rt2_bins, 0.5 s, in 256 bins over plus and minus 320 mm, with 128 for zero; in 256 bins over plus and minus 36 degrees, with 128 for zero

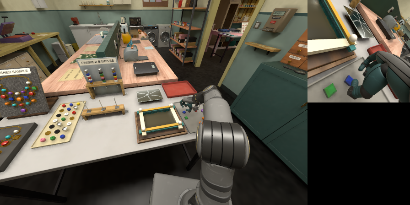R 526 35 43, 0 -1 -100, 75 67 0, 14, tips 14 20 90, 14 58 91, 6 37 62. Base. Head 8 42. Camera 39 171 527, 73 10 -68, 14 -99 0

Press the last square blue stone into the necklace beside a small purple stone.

0 130 127 123 128 129 134 210 128 128 128 128 128 128 128 128 128 128 128 128 128 128
